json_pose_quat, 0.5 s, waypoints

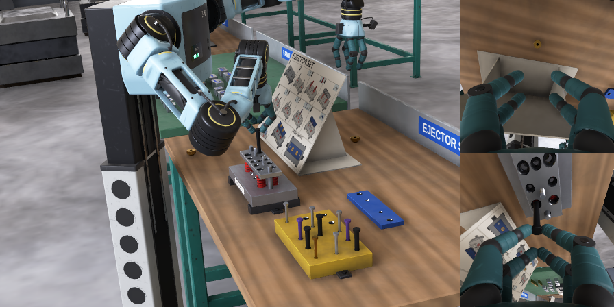R 255 18 989, -11 33 -94, -96 -27 1, 10, tips 19 -13 130, 19 13 131, -19 6 128, -19 -6 128. L 459 359 1070, -7 -5 -100, 65 -76 0, 36, tips 19 26 131, 19 -26 131, -19 -26 131, -19 26 131. Base. Camera 702 -1615 1521, -29 90 -34, 96 28 -8
{"right": {"position": [0.255, 0.018, 0.989], "rotation": [0.103, -0.784, 0.595, 0.146], "gripper": 0.010, "thumb": [0.019, -0.013, 0.130], "index": [0.019, 0.013, 0.131], "middle": [-0.019, 0.006, 0.128], "ring": [-0.019, -0.006, 0.128]}, "left": {"position": [0.459, 0.359, 1.070], "rotation": [0.014, 0.937, 0.346, -0.040], "gripper": 0.036, "thumb": [0.019, 0.026, 0.131], "index": [0.019, -0.026, 0.131], "middle": [-0.019, -0.026, 0.131], "ring": [-0.019, 0.026, 0.131]}, "base": [0.000, 0.000, 0.000]}

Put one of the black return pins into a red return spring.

{"right": {"position": [0.256, 0.018, 0.977], "gripper": 0.000, "thumb": [0.019, -0.005, 0.127], "index": [0.019, -0.003, 0.124], "middle": [-0.019, -0.001, 0.124], "ring": [-0.019, 0.001, 0.124]}, "left": {"gripper": 0.035, "thumb": [0.019, 0.026, 0.132], "middle": [-0.019, -0.026, 0.132]}}
